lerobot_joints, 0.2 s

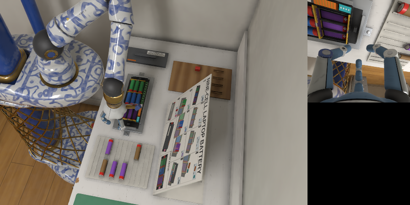R joints -30 51 -63 138 74 45 17, 325 -132 60, -4 -1 -100, -30 -95 2, 44, tips 0 -30 146, 26 15 146, -26 15 147. Torso joints 573. Base. Camera 566 -728 1213, -8 53 -85, 99 17 2
{"j1.pos": -30.3, "j2.pos": 50.9, "j3.pos": -63.3, "j4.pos": 138.1, "j5.pos": 73.7, "j6.pos": 44.6, "j7.pos": 16.9, "grip.pos": 31, "thumb_x.pos": 0.0, "thumb_y.pos": -29.9, "thumb_z.pos": 146.3, "index_x.pos": 26.3, "index_y.pos": 15.0, "index_z.pos": 146.2, "middle_x.pos": -25.8, "middle_y.pos": 15.0, "middle_z.pos": 146.6, "t1.pos": 572.5, "forward.pos": 0.0, "left.pos": 0.0, "turn_left.pos": 0.0}

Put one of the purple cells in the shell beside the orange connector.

{"j1.pos": -25.3, "j2.pos": 54.6, "j3.pos": -65.6, "j4.pos": 136.0, "j5.pos": 75.4, "j6.pos": 49.1, "j7.pos": 33.2, "grip.pos": 32, "thumb_x.pos": 0.0, "thumb_y.pos": -30.4, "thumb_z.pos": 146.4, "index_x.pos": 26.6, "index_y.pos": 15.7, "index_z.pos": 146.3, "middle_x.pos": -26.5, "middle_y.pos": 15.7, "middle_z.pos": 146.7, "t1.pos": 573.0, "forward.pos": 0.1, "left.pos": 0.0, "turn_left.pos": 0.0}
